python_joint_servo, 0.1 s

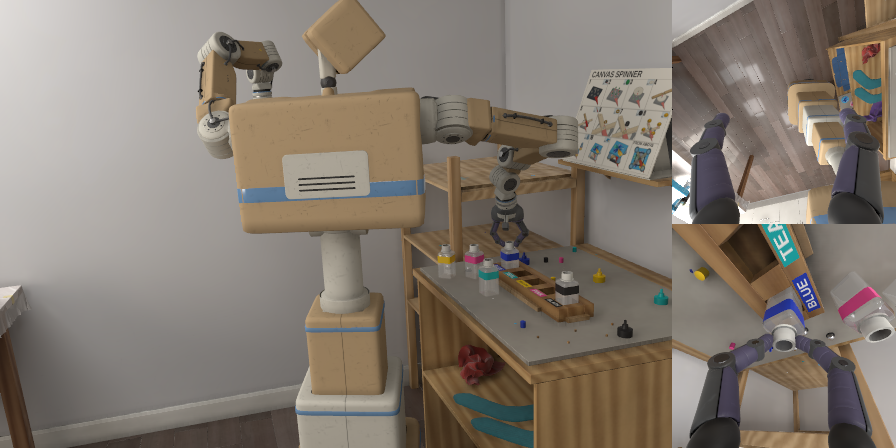R joints 57 68 -79 101 -51 -31 34, 415 -454 123, 39 -10 -91, 23 97 0, 21, tips 0 -19 146, 0 18 146. L joints 138 13 -142 73 -71 55 -134, 455 280 450, 0 0 -100, 0 -100 0, 126, tips 0 75 146, 0 -74 147. Torso joints 629. Base. Camera -1441 -237 679, 96 16 -24, 15 -99 -8
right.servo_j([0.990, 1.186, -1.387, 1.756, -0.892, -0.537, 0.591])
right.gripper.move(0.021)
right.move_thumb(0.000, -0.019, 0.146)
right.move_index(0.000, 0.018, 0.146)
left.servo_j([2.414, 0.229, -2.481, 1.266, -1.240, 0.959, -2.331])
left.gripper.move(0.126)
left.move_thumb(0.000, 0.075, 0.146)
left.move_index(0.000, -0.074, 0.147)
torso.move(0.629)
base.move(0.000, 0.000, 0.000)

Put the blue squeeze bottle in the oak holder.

right.servo_j([0.991, 1.189, -1.386, 1.759, -0.895, -0.535, 0.592])
right.gripper.move(0.006)
right.move_thumb(0.000, -0.016, 0.145)
right.move_index(0.000, 0.014, 0.145)
